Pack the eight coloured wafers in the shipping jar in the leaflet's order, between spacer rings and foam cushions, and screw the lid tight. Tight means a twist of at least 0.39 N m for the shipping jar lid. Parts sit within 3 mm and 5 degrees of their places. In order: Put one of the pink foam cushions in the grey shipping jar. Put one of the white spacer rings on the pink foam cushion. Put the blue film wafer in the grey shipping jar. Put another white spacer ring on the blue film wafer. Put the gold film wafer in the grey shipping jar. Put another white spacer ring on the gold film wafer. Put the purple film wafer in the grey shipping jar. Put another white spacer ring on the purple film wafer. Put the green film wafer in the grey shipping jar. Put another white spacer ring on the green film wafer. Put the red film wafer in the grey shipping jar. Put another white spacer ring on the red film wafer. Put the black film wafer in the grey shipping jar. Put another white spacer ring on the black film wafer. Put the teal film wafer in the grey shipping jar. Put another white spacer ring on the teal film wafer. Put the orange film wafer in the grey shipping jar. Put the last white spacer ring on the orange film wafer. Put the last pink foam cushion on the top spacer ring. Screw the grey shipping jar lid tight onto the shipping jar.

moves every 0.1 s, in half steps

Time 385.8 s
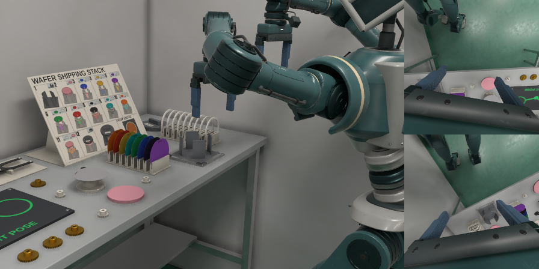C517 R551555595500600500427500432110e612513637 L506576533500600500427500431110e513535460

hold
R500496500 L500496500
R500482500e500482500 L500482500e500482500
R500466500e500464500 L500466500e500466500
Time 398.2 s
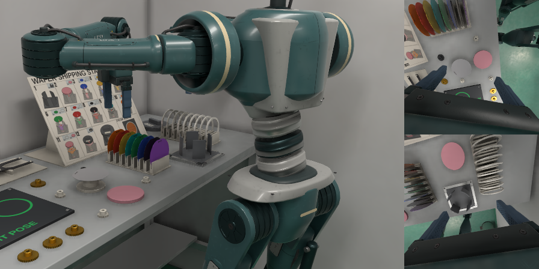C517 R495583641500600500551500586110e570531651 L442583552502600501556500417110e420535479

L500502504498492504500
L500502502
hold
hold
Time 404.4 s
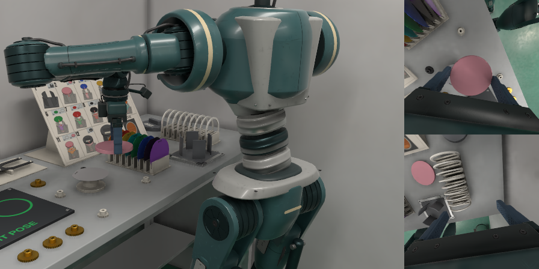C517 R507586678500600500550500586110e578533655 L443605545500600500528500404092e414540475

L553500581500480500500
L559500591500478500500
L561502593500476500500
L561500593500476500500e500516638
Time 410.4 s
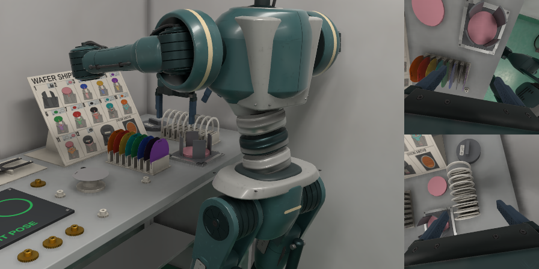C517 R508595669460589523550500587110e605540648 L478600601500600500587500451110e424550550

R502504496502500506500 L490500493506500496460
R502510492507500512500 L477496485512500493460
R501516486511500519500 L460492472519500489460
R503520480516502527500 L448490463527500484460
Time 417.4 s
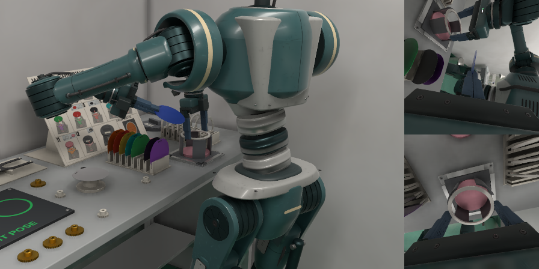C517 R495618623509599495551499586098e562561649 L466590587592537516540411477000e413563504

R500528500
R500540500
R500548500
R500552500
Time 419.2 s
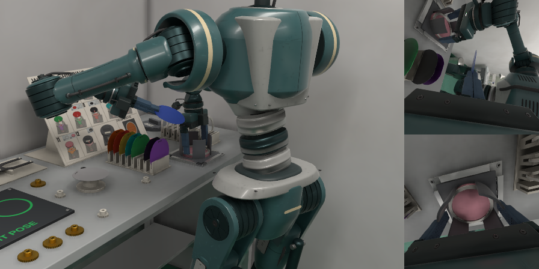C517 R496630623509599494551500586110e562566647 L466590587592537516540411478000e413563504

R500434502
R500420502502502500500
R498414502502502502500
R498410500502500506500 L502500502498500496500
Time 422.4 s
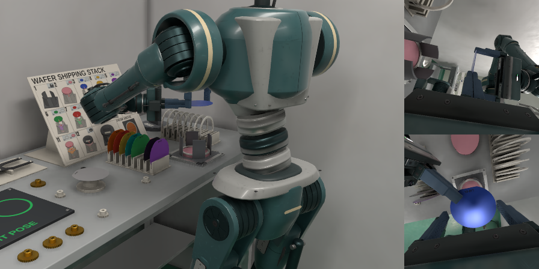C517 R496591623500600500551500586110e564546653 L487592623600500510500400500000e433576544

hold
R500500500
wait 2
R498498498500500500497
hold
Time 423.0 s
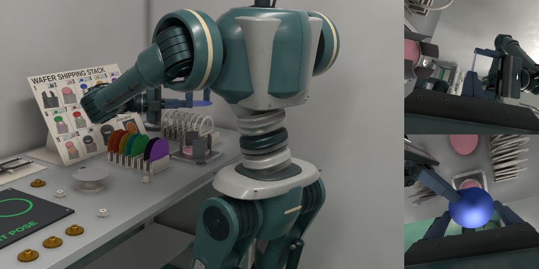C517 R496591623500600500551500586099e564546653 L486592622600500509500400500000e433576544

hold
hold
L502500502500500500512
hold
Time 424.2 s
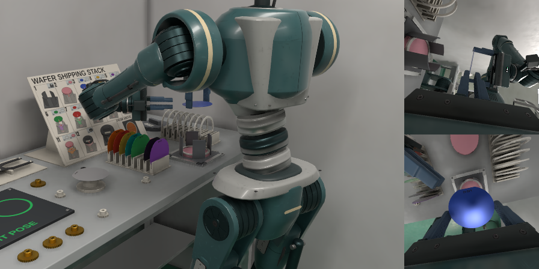C517 R495592623500600500551500586099e564547653 L473592621600500509500400500012e432574545

R498542502 L454500495
R500566502502498504500 L476500497
R500582502 L490500501
R498584500502500504500
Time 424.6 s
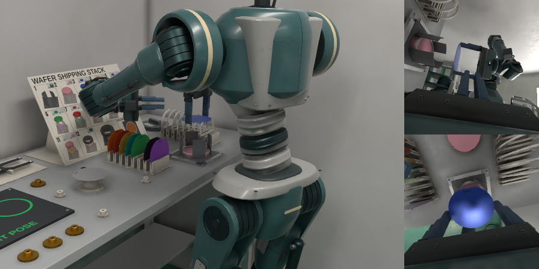C517 R495606623498600501550500586099e565553652 L468592621600500509500400500012e432572546

R498572500502500506500
R498554500
R500530502502500502500
R498514500
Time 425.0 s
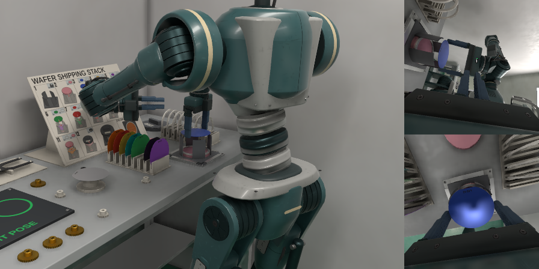C517 R495617623496600503550500586099e567558651 L468592621600500509500400500012e432572546

R500506498
hold
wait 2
R500502502
R500506502
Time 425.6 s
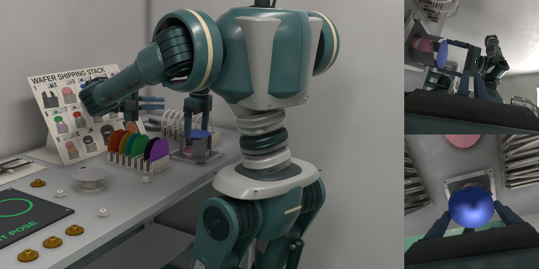C517 R495617623496600503551500586099e567559651 L468592621600500509500400500012e432572546

R502512502
R502516500
R500524500
R498534500
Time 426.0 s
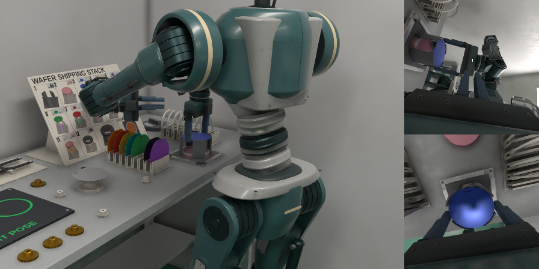C517 R495621623496600503551499586099e567560650 L468592621600500509500400500012e432572546

R500544500
R500548500
R500538500
R500522498
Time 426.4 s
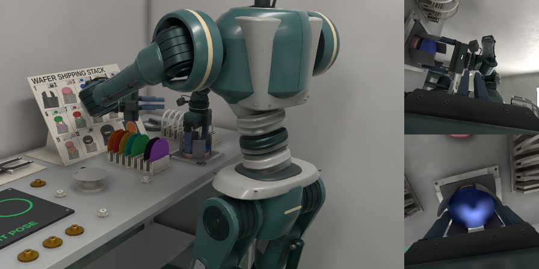C517 R495630624496600503551499586099e567564649 L468592621600500509500400500012e432572546

R500508500
hold
hold
R500502500
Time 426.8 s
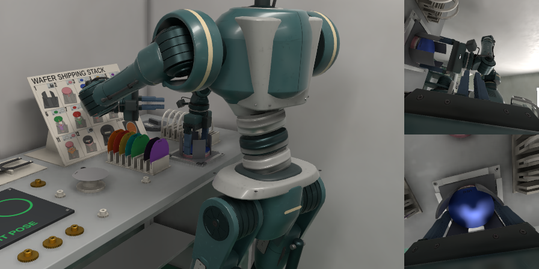C517 R495631624496600503550500586099e567565648 L468592621600500509500400500012e432572546

R500502500502500500511
hold
hold
hold
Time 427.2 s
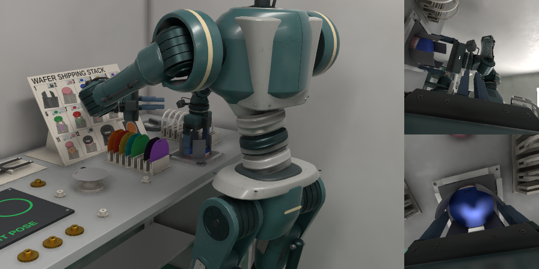C517 R495631624496600504551499586110e567565648 L468592621600500509500400500012e432572546

hold
R500488500 L498500496502500504500
R500472500 L494502492505500510500
R500450500 L483504485509498518500
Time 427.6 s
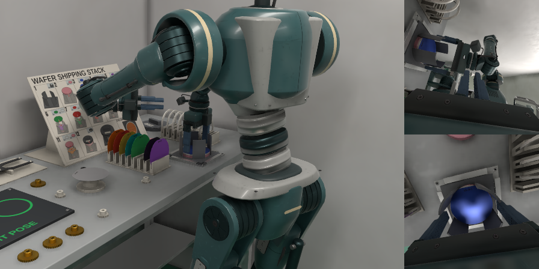C517 R495627623496600504550499586110e567564649 L467592620599504509505400498012e431572545

R500428502 L477506475515498523500
R503422510502500506500 L472506472518500529500e460472460
R505430520507500514500 L470506470518500533500e460470458
R508454534511500521500 L468504472520500533500
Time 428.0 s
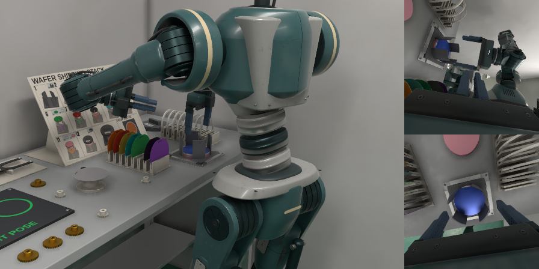C517 R496612626489599507550500586110e570557651 L461593614596525511526405485012e423567536

R509478544516500527500 L468506472520500531500
R509492550518500531500 L466506472520500531500
R511496547518500533500 L468506470518500531500
R511494547518500533500 L468506470518500533500
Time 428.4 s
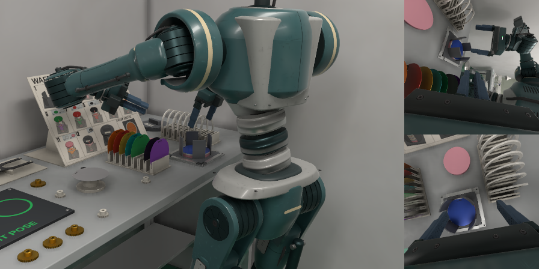C517 R498610637466592520551500586110e585555651 L454594608588545516547417472012e416562526

R511492547518500533500 L468506472518500533500
R511494549518500533500 L468508474520500531500
R511494549518500533500 L471510476520500531500
R511490547520500533500 L471512476518500531500
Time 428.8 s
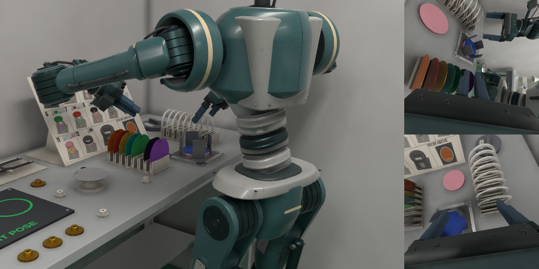C517 R500608646448580530551500586110e601554647 L448596603577560523564433462012e412558515

R511490547520500533500 L473512476518498531500
R511492547518500533500 L473516478520498533500
R513492547518500533500 L475518479520500533500
R513500543520502533500 L477520479518500531500
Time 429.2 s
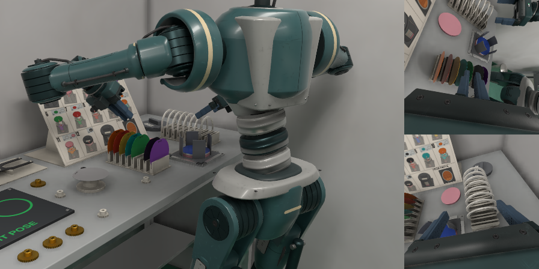C517 R503606656431560540550500586110e613553642 L442599598560573533578456455012e411555505

R508508536520502533500 L479522481518500531500
R506522528518500533500 L479524481518500533500
R503534518518498533500 L477524483520500533500
R500544508518500531500e506572462 L479524485518500529500
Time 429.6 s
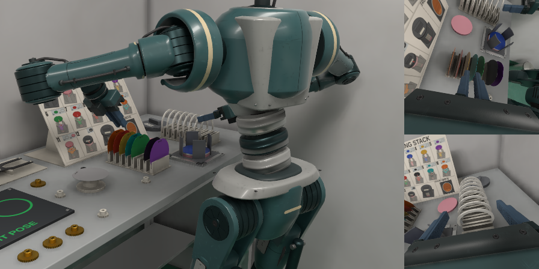C517 R505612662419534547550500587110e617560636 L437604593540580545586485450012e411553495

R498548502518500529500e500580458 L483526489518500527500
R500552500518500529500e492576460 L492530498513498521500e501498484
R500548500516500527500e484564467 L505534512507498512500
R500536496511500519500e485544477 L511538521502500504500
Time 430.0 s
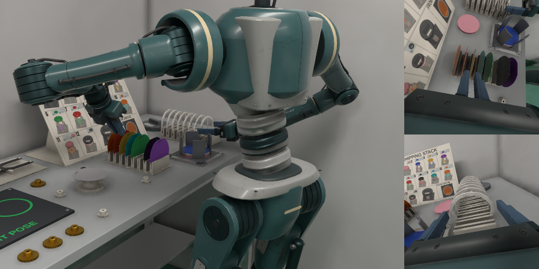C517 R505623663414513550551500586110e616575628 L436611594529581551587500450012e411553492

R500520496507500512500e489524487 L513542525
R500508498 L511534519
L507520512
L502508506
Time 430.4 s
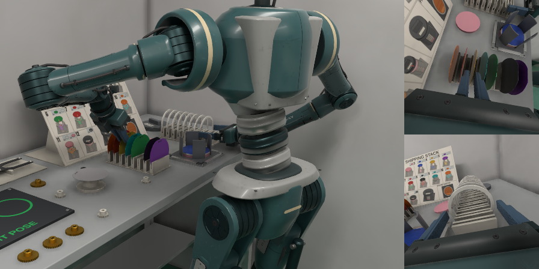C517 R505625662414509550551500586110e614579627 L438617597529581551587500450012e412557497

L500502502
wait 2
R500498500
R500496502
hold
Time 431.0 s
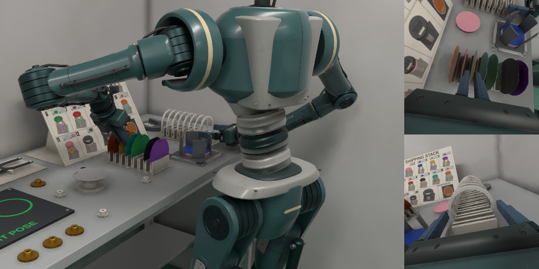C517 R505625662414509550551500586110e615578627 L438617598529581551587500450012e412557497

R500498500
hold
hold
R500500500500498500485 L500500500500500500488
hold
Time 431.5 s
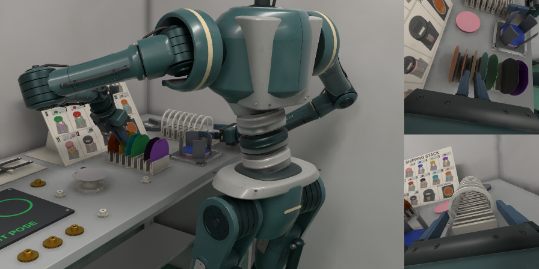C517 R505624662414509550550500587105e615578627 L438617598529581551587500450008e412557497

hold
hold
R500498500 L500498500
R500482500500500500496 L500484500
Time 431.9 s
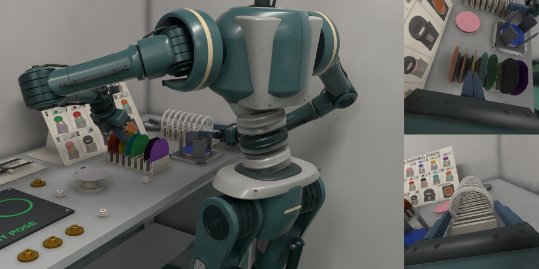C517 R505624662414509550550500587098e615578627 L438617598529581551587500450000e412557497

R500464500 L500466500
R500448498498502496500 L500444500
R498442494495502490500 L502430498
R495456486489500481500 L504418498498500496500
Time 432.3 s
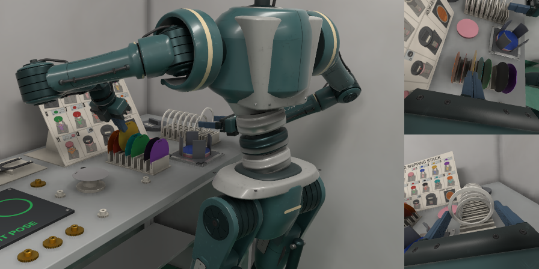C517 R505616662414511550551500586098e618572629 L438609598529581551587501450000e411553496

R493476478484500471500 L508416496493500490500
R492488472482500467500 L518440493489500483500
R492490472480500465500 L527466488484500473500
R494490472478500463500 L533486488482502469500
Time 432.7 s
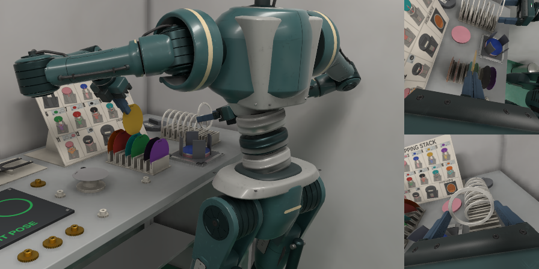C517 R503610657420537547551500586098e617564634 L441593596539580546586486451000e410549497

R494490472480498465500 L535494488480502467500
R496492468480498465500 L533498488480502467500
R494494468478500465500 L531500488480500467500
R494494468478500463500 L531502486482500467500
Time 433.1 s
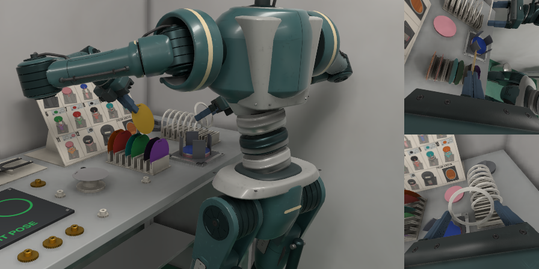C517 R502608651430559541550500586098e612559641 L448593594556575535580463453000e410552500

R494498466480500465500 L531500486482500469500
R494500466480500465500 L531498488482500469500
R494502466480500465500 L531498490482502469500
R494506464480500465500 L531500488480502469500
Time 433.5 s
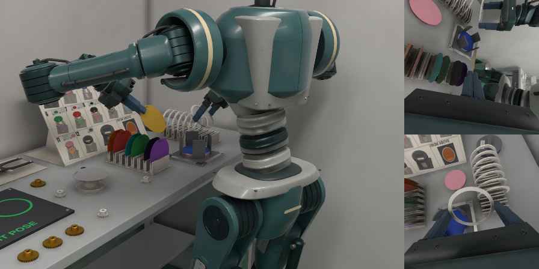C517 R500607644451582529551500586098e600559646 L456593591574563525567437461000e411555503

R494510462480500465500 L531498488480500469500
R494514462480500467500 L529496488482500469500
R492516460480500467500e425504512 L527496488482500469500
R490520461482500465500e422504510 L525496491484500473500e504512508
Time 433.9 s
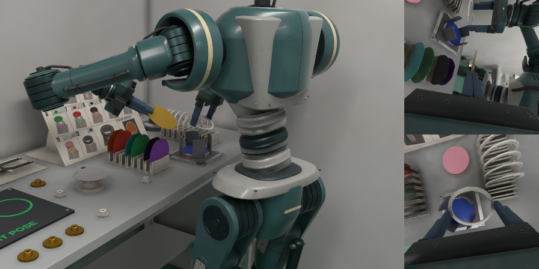C517 R498610635473595515551500586098e585560650 L462592589587547517550418471000e412560505

R490520461482500465500 L524498493487500477500
R490522459480500467500 L514498495491500484500
R492520460482500469500 L506500496496500492500
R492516468484500473500
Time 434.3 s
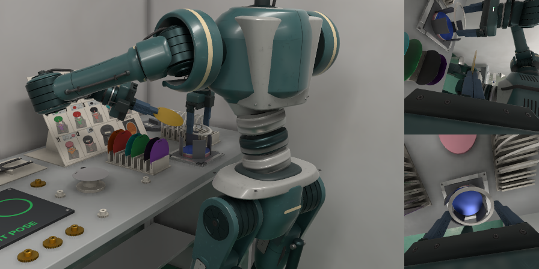C517 R496614627494600503551500586098e569562650 L465592587592537514540411477000e413561505

R493512476489502481500
R497506488493502490500
R500504494498500496500
hold
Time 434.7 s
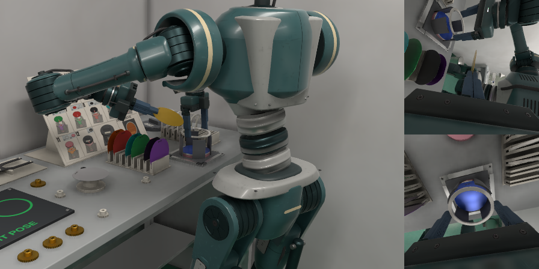C517 R495616623507600496551500586098e563563649 L465592587592537514539411477000e413561505

hold
hold
R500502500498500498500
R500504500498500496500
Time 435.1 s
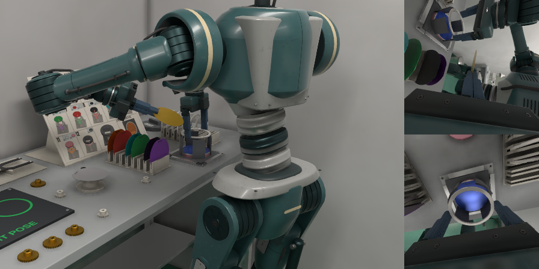C517 R495616623508600495551500586098e563563648 L465592587592537514539411477000e413561505

R500510500498500496500
R500516500
R500526500
R500534500
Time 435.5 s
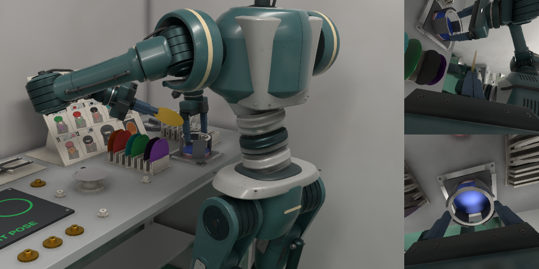C517 R495620623509599494551500586098e562565648 L465592587592537514539411477000e413561505

R500546500
R500550500
R500538498
R500522500
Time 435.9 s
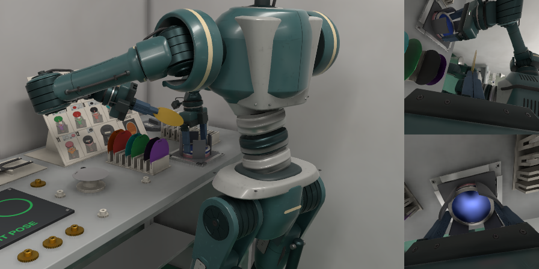C517 R495630623509599494551500586098e563568646 L465592587592537514539411477000e413561505

R500508500
hold
hold
R500500500500500500512
hold
